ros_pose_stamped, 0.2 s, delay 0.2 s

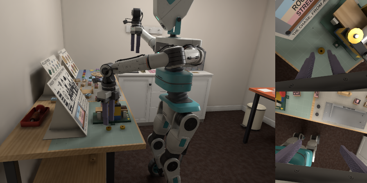R 262 -216 1196, 0 0 -100, 0 -100 0, 128. L 530 290 896, -1 0 -100, -64 -76 0, 42. Base. Camera 655 1122 1327, -29 -91 -31, -96 29 5
right_pose: {position: {x: 0.2618, y: -0.2160, z: 1.1965}, orientation: {x: -1.000, y: 0.001, z: 0.000, w: 0.001}}
right_gripper: {position: 0.1280}
left_pose: {position: {x: 0.5300, y: 0.2896, z: 0.8960}, orientation: {x: 0.939, y: -0.343, z: -0.003, w: 0.001}}
left_gripper: {position: 0.0422}
base: {forward: 0.0000, left: 0.0000, turn_left: 0.000}

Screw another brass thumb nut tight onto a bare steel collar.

right_pose: {position: {x: 0.2617, y: -0.2161, z: 1.1964}, orientation: {x: -1.000, y: 0.001, z: 0.000, w: 0.001}}
left_pose: {position: {x: 0.5292, y: 0.2894, z: 0.8895}, orientation: {x: 0.942, y: -0.335, z: 0.001, w: 0.000}}
